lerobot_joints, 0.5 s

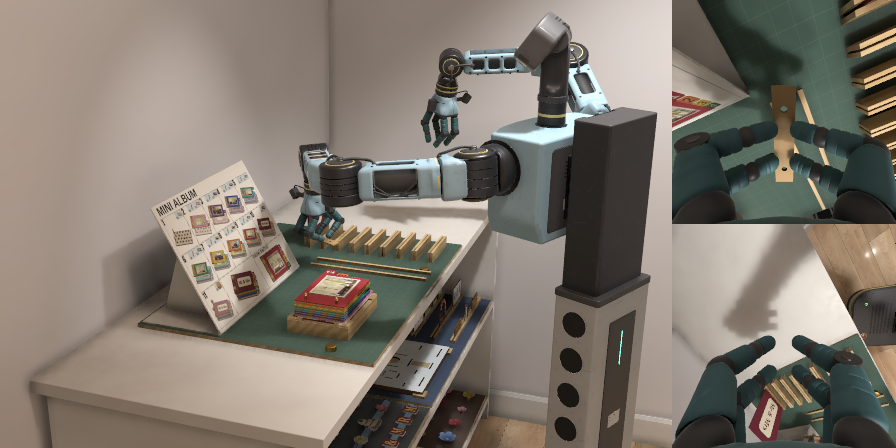R joints 130 37 -123 86 -68 79 49, 557 -211 1077, 20 -3 -98, -97 15 -20, 16, tips 19 -16 131, 19 16 131, -19 16 131, -19 -16 131. L joints 84 49 -89 86 -90 83 -52, 537 249 896, 1 -9 -100, 4 -100 9, 9, tips 19 13 109, 19 -13 109, -19 -12 109, -19 13 109. Torso joints 670. Base. Camera -1080 1706 1669, 69 -65 -32, -68 -73 0
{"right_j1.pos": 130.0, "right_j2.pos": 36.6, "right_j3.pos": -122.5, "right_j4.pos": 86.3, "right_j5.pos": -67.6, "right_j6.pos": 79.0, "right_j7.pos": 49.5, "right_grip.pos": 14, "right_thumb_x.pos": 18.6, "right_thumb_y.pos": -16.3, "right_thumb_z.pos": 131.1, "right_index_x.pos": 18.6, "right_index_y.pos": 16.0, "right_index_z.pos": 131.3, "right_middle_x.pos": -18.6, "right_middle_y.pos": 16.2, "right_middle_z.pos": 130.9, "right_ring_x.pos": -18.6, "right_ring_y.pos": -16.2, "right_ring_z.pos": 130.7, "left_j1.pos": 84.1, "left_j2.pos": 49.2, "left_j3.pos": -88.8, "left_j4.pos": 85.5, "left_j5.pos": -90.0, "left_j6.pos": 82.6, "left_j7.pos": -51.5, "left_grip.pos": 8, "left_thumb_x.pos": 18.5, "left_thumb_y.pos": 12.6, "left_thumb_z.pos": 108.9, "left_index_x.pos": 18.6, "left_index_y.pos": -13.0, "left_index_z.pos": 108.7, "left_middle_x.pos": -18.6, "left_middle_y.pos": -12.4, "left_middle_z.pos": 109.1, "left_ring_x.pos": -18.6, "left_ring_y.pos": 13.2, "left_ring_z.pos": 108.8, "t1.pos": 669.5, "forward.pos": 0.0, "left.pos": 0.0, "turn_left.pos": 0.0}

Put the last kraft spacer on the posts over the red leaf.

{"right_j1.pos": 129.9, "right_j2.pos": 36.4, "right_j3.pos": -122.5, "right_j4.pos": 86.0, "right_j5.pos": -67.6, "right_j6.pos": 79.1, "right_j7.pos": 49.3, "right_grip.pos": 14, "right_thumb_x.pos": 18.6, "right_thumb_y.pos": -16.3, "right_thumb_z.pos": 131.1, "right_index_x.pos": 18.6, "right_index_y.pos": 15.7, "right_index_z.pos": 131.2, "right_middle_x.pos": -18.6, "right_middle_y.pos": 16.3, "right_middle_z.pos": 130.8, "right_ring_x.pos": -18.6, "right_ring_y.pos": -16.3, "right_ring_z.pos": 130.7, "left_j1.pos": 89.3, "left_j2.pos": 64.9, "left_j3.pos": -87.2, "left_j4.pos": 100.5, "left_j5.pos": -81.1, "left_j6.pos": 87.6, "left_j7.pos": -63.0, "left_grip.pos": 0, "left_thumb_x.pos": 18.5, "left_thumb_y.pos": 9.8, "left_thumb_z.pos": 107.4, "left_index_x.pos": 18.6, "left_index_y.pos": -9.4, "left_index_z.pos": 106.3, "left_middle_x.pos": -18.6, "left_middle_y.pos": -7.7, "left_middle_z.pos": 106.4, "left_ring_x.pos": -18.6, "left_ring_y.pos": 9.4, "left_ring_z.pos": 106.3, "t1.pos": 668.5, "forward.pos": 0.0, "left.pos": -0.1, "turn_left.pos": 0.0}
